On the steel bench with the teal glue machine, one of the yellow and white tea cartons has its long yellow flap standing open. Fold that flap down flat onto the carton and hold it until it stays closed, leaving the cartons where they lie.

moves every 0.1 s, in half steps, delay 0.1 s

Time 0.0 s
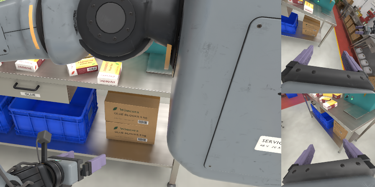C540 R586676440437560549555491583094e675595358 L471662369545551573589468468094e411563341

hold
B502501500
B509502499
B518503497
B527505496
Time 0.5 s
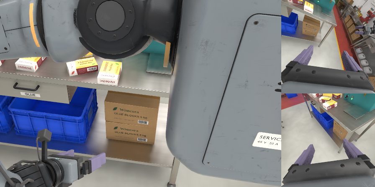C540 R586676442437560549555491583094e675595360 L471662371545551573589468468094e411563343

B535508495
B542509494
B549510493
B554511493
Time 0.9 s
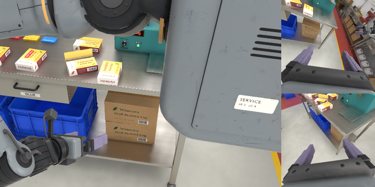C540 R587676458438560550557491582094e675595373 L471662390546551573588468466094e410563360

B559513492
B563513491
B565513491
B566514491
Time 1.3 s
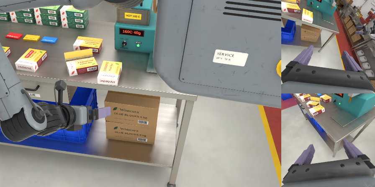C540 R589676485439560552559491580094e674595396 L471662419548551571588468464094e410563390

B566514491
B565513491
B563513491
B560513491
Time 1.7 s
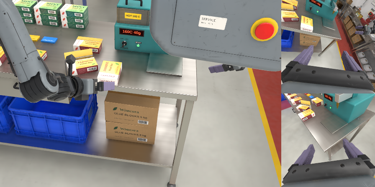C540 R592676514441560553561491579094e674595423 L472662452550551570587468462094e410563424

B555512492
B549510493
B543509494
B536507495
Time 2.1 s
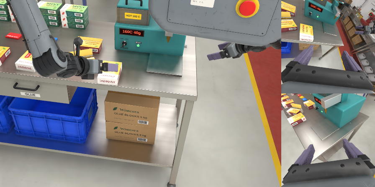C540 R595676538442560555563491577094e675595446 L474662478552551569586468460094e411563453

B528506496
B513503497
B501501499
hold
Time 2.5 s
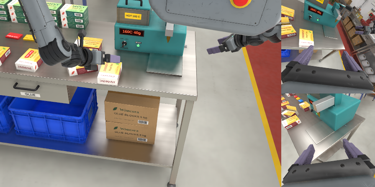C540 R596675548442560555564491576094e676595456 L474662489553551568585468458094e411563468

hold
hold
hold
hold
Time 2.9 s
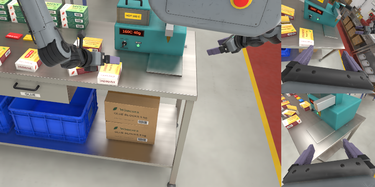C540 R596676546443560555564491576094e676595456 L474662488552551568585468459094e411563467

hold
L493504514498496502500
L484508529494492504500
L471514550487488507500
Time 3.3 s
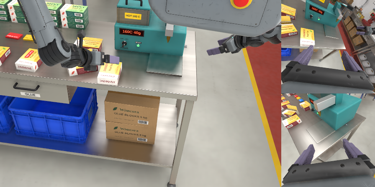C540 R596676546443560555564491576094e676595456 L473663490551552569586468461094e411563467

L459522567483482509500
L450526581481478511500
L448532587479476513500
L446536589477476512500
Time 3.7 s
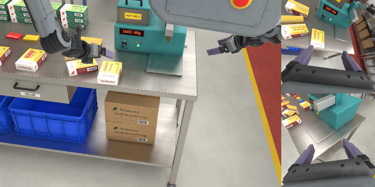C540 R596676546443560555564491576094e676595456 L464668505537564567593470478094e411557473

L446538587477476512500
L444538586477474514500
L446540585477474514500
L446542585477476512500
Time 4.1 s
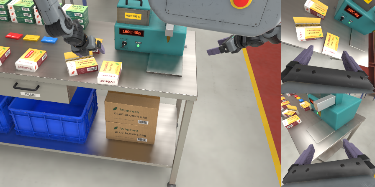C540 R596676546443560555564491576094e676595456 L451677525517578560597478501094e412553477

L446544583477476512500
L448544583477476514500
L452544581477476514500
L457540575479476513500
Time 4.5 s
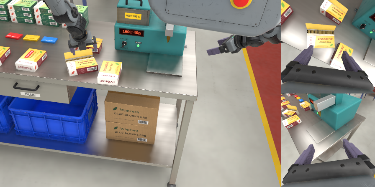C540 R596676546443560555564491576094e676595456 L440687544499588548597489522094e413559479

L461536566481480511500
L475528546485486507500
L486518527490490505500
L491508511
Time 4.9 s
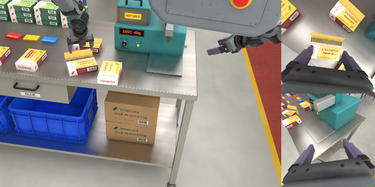C540 R596676546443560555564491576094e676595456 L433694557487592536593499536094e418574482

hold
hold
hold
L497502508
L493504518
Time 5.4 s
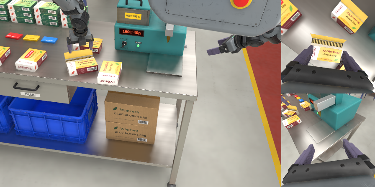C540 R596676546442560555564491576094e676595456 L432694558486593535593500537094e419576483

L488506527
L484510535500498500500
L483512541
L483514543
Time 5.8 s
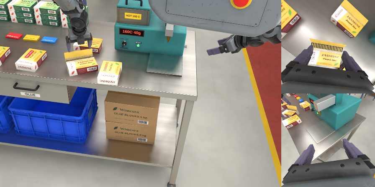C540 R596676546443560555564491576094e676595456 L429696564486593535593500538094e422580486

L481516541
L483518537
L488520531
L490522523
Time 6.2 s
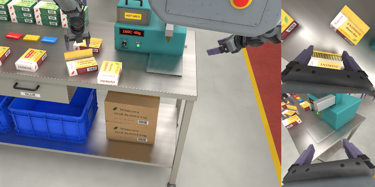C540 R596676546443560555564491576094e676595456 L425700573486593535593500538094e428587491

L495524510
L500522498
L505516486
L507510478
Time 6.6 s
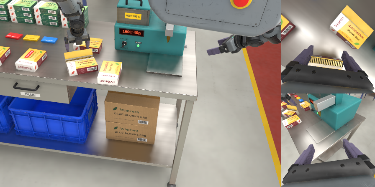C540 R596676546443560555564491576094e676595456 L424705575486593535593500538094e433591493

L510506475
L510504471
L510502475
L509506479
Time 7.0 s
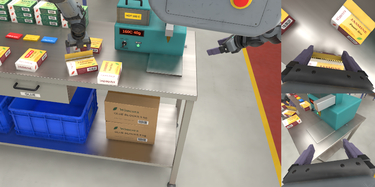C540 R596676546442560555564491576094e676595456 L426706570486593535593500538094e430590490

L509510481
L505512484
L503512488
L505512492
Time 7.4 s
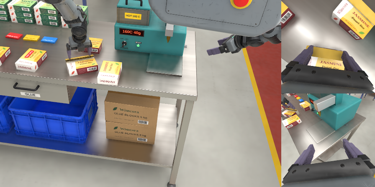C540 R596676546442560555564491576094e676595456 L428708566486593535593500538094e429590488

L502510496
L500506498
hold
hold
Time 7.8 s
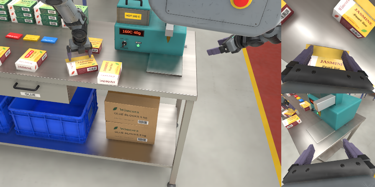C540 R596676546443560555564491576094e676595456 L428710565486593535593500538094e429591488

hold
L500502500
L500504500
L500506500
hold
hold
L500504500
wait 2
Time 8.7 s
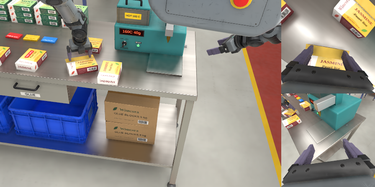C540 R596676546442560555564491576094e676595456 L428710565486593535593500538094e430591488

hold
hold
L500506500
hold
L500504500
hold
hold
hold
L500506500
hold
L500504500
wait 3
L500498500
L500492498
L502474494
L505454488498500500500
L508440476
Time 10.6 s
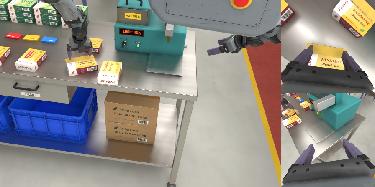C540 R596676546443560555564491576094e676595456 L429706563486593534593500538094e428589487

L515434461496500498500
L522434447
L524438443
L524450443496500498500
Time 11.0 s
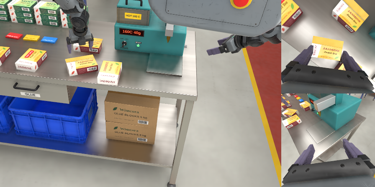C540 R596676546442560555564491576094e676595456 L433691554486593533593500538094e419575483

L519462449
L514476465
L510488477
L505494490
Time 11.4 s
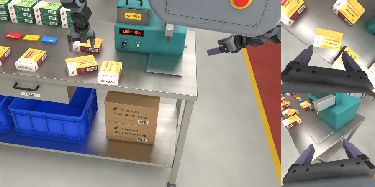C540 R596676546442560555564491576094e676595456 L437684545487594531593500538094e414563481

hold
hold
hold
hold
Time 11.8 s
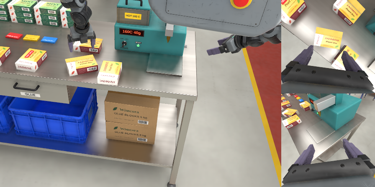C540 R596676546442560555564491576094e676595456 L437684544487594531593500538094e414561481

hold
hold
hold
hold
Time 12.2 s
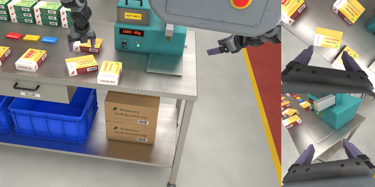C540 R596676546442560555564491576094e676595456 L437684544487594531593500538094e414561481

done
